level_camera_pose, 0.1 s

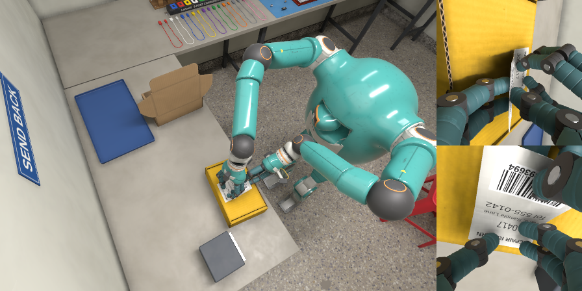R 76 861 291, -11 97 -23, 72 -8 -69, 20, tips 0 -19 145, 12 18 147, -12 18 147. L 144 846 323, -73 61 -31, -56 -79 -24, 0, tips 0 8 145, 12 -5 146, -12 -5 146. Base. Camera 956, 4 88 48, 100 -5 0
R519715323489597477572492431020t500500500i500500500m500500500 L536711331427561469444421476000t500500500i500500500m500500500 B500500500

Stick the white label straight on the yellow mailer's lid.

R519717323489597477572492431020m500501500 Lt500486492i500509496m500509496
